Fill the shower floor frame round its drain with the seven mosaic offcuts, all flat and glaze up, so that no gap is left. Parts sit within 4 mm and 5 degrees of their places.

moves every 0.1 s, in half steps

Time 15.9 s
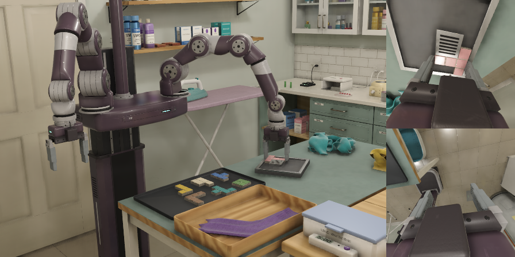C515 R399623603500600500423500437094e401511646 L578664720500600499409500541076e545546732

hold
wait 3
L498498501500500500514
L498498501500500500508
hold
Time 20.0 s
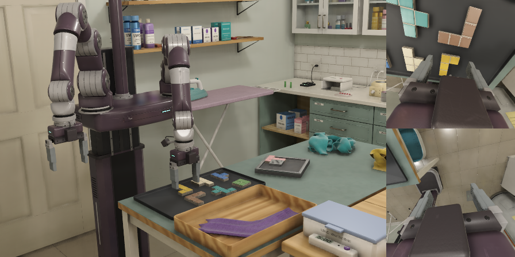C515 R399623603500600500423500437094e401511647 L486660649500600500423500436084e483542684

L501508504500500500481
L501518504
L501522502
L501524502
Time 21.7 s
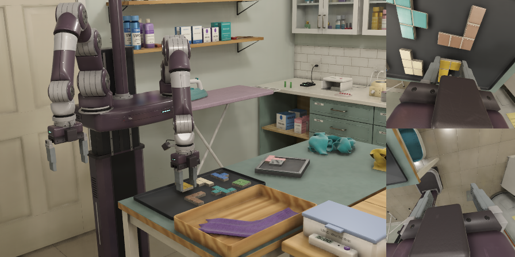C515 R399623603500600500423500437094e401511647 L487662649500600500423500436050e484544683

L541460529500494500500
L562468544500492500500
L582480557500490500500
L597492565502488499500
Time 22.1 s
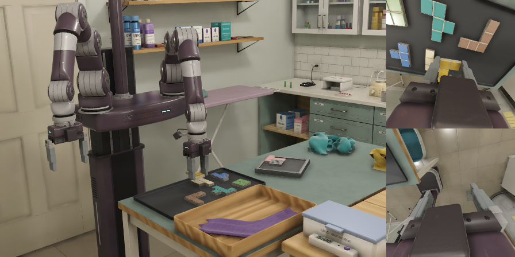C515 R399623603500600500423500437094e401511647 L500655657499600499427499432050e493536689

L608498572502486499500
L611498572502486499500
L612498574502486499500
L609500574502486499500
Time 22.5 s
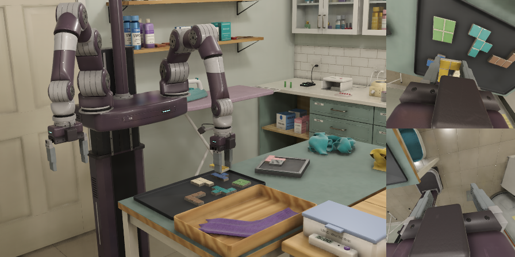C515 R399623603500600500423500437094e401511647 L523655672499600499434499425050e509534698

L610500575500486497500
L610500575502486496500
L610500575503486498500
L610500575502486499500
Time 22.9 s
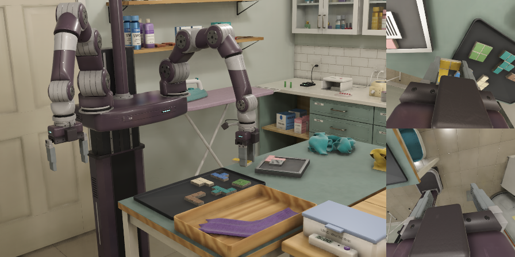C515 R399623603500600500423500437094e401511647 L547655688499600499443499418050e525535709

L612498574500488497500
L609498574500488497500
L609500574502486499500
L609500574502486499500
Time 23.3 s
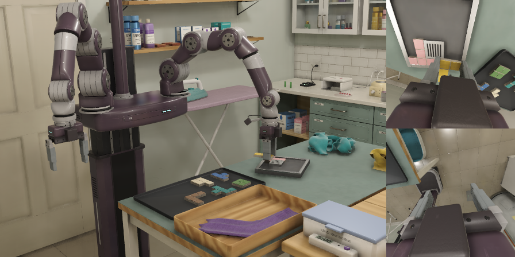C515 R399623603500600500423500437094e401511647 L571655703499600499451499413050e538540722

L603504568503486498500
L584512557502488496500
L561516542500492497500
L540516528
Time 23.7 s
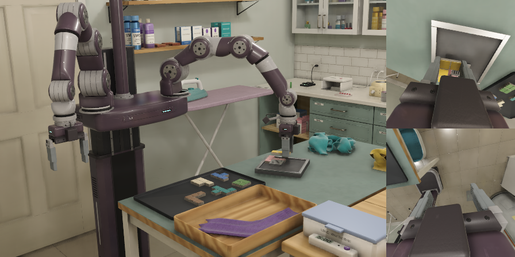C515 R399623603500600500423500437094e401511647 L590658715499600499458499409050e546548730

L522512516502498499500
L508506507
L501500502
hold
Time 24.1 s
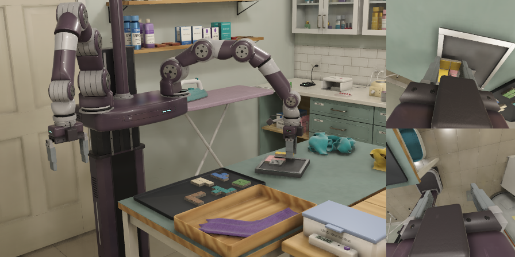C515 R399623603500600500423500437094e401511647 L593660717500600500459500409050e548551731

hold
hold
hold
L497498500
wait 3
L497500502
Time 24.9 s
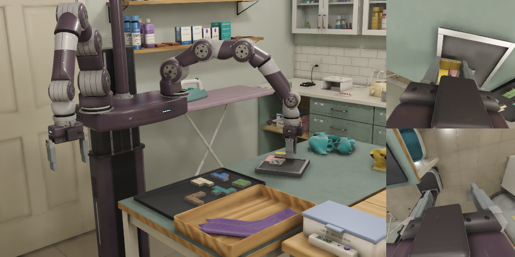C515 R399623603500600500423500437094e401511647 L593660716500600500459500409050e548551731

L497504500
L497506500
L497506500
L497506500
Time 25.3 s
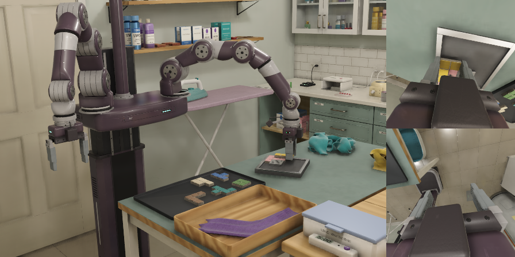C515 R399623603500600500423500437094e401511647 L592661716500600500459500409050e548552731

L497504500
L497502500
L498504501
L498504501
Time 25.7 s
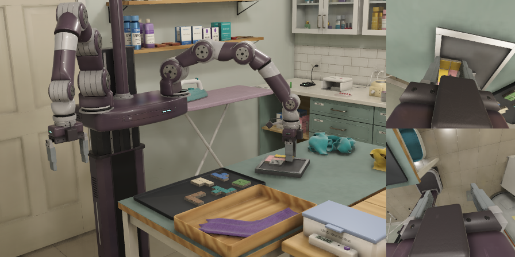C515 R399623603500600500423500437094e401511647 L592663716500600500459500409050e548553730

L495504504
L495506504
L497506502
hold
L498502501
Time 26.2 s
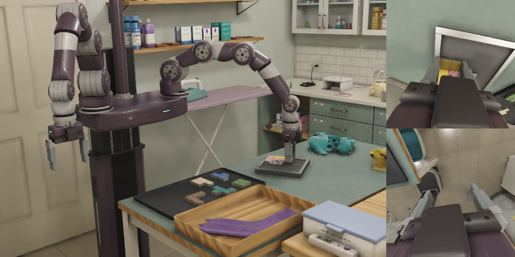C515 R399623603500600500423500437094e401511647 L592664716500600500459500409050e548554731

hold
L498498501
hold
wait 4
L498498501500500500515
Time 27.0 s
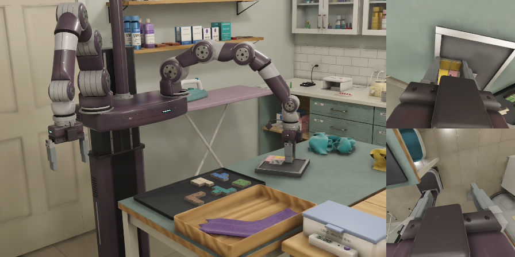C515 R399623603500600500423500437094e401511647 L592664716500600500459500409050e548554731

hold
hold
L500490503
L498478501
